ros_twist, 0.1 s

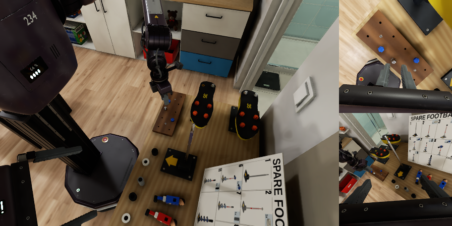R 370 -241 334, 53 63 -56, 56 -76 -33, 110. L 407 195 85, 14 -1 -99, 61 -79 9, 24. Base. Camera 550 -282 669, -15 57 -81, 97 25 0

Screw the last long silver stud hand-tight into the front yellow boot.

right_twist: {linear: {x: 0.000, y: 0.000, z: 0.000}, angular: {x: 0.00, y: 0.00, z: 0.00}}
right_gripper: {position: 0.110}
left_twist: {linear: {x: 0.010, y: 0.000, z: -0.091}, angular: {x: -0.04, y: 0.30, z: 0.97}}
left_gripper: {position: 0.024}
cmd_vel: {linear: {x: 0.000, y: 0.000}, angular: {z: 0.00}}
